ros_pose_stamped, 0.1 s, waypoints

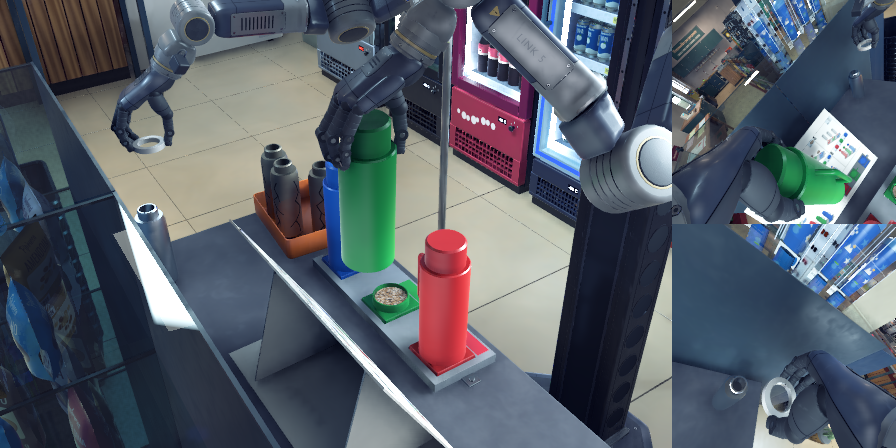R 694 -460 279, 1 0 -100, 93 -38 1, 50, tips 15 14 124, 21 80 125, 3 79 125, -12 73 122, -28 90 109. L 552 48 425, 0 0 -100, -93 36 0, 69, tips 15 -4 125, 21 -88 125, 5 -88 125, -13 -83 122, -28 -84 109. Base. Camera 997 714 844, -42 -72 -55, -84 54 -6
right_pose: {position: {x: 0.6944, y: -0.4596, z: 0.2794}, orientation: {x: 0.830, y: 0.558, z: 0.003, w: 0.002}}
right_gripper: {position: 0.0504}
right_thumb: {thumb_x: 0.0153, thumb_y: 0.0140, thumb_z: 0.1243}
right_index: {index_x: 0.0209, index_y: 0.0802, index_z: 0.1252}
right_middle: {middle_x: 0.0033, middle_y: 0.0786, middle_z: 0.1253}
right_ring: {ring_x: -0.0120, ring_y: 0.0731, ring_z: 0.1219}
right_little: {little_x: -0.0277, little_y: 0.0903, little_z: 0.1089}
left_pose: {position: {x: 0.5516, y: 0.0482, z: 0.4248}, orientation: {x: 0.568, y: -0.823, z: -0.001, w: 0.001}}
left_gripper: {position: 0.0686}
left_thumb: {thumb_x: 0.0149, thumb_y: -0.0045, thumb_z: 0.1246}
left_index: {index_x: 0.0214, index_y: -0.0884, index_z: 0.1252}
left_middle: {middle_x: 0.0047, middle_y: -0.0878, middle_z: 0.1253}
left_ring: {ring_x: -0.0126, ring_y: -0.0827, ring_z: 0.1216}
left_little: {little_x: -0.0277, little_y: -0.0841, little_z: 0.1091}
base: {forward: 0.0000, left: 0.0000, turn_left: 0.000}

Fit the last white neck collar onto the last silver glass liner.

right_pose: {position: {x: 0.6943, y: -0.4602, z: 0.2787}, orientation: {x: 0.829, y: 0.559, z: 0.001, w: -0.002}}
right_gripper: {position: 0.0366}
right_thumb: {thumb_x: 0.0159, thumb_y: 0.0280, thumb_z: 0.1224}
right_index: {index_x: 0.0211, index_y: 0.0716, index_z: 0.1243}
right_middle: {middle_x: 0.0037, middle_y: 0.0723, middle_z: 0.1242}
right_ring: {ring_x: -0.0121, ring_y: 0.0739, ring_z: 0.1220}
right_little: {little_x: -0.0276, little_y: 0.0904, little_z: 0.1089}
left_pose: {position: {x: 0.5384, y: 0.0243, z: 0.4252}, orientation: {x: 0.555, y: -0.832, z: -0.002, w: 0.001}}
left_gripper: {position: 0.0535}
left_thumb: {thumb_x: 0.0154, thumb_y: -0.0286, thumb_z: 0.1226}
left_index: {index_x: 0.0196, index_y: -0.0736, index_z: 0.1245}
left_middle: {middle_x: 0.0055, middle_y: -0.0790, middle_z: 0.1245}
left_ring: {ring_x: -0.0126, ring_y: -0.0833, ring_z: 0.1216}
left_little: {little_x: -0.0279, little_y: -0.0840, little_z: 0.1093}
base: {forward: 0.0162, left: -0.0033, turn_left: 0.051}
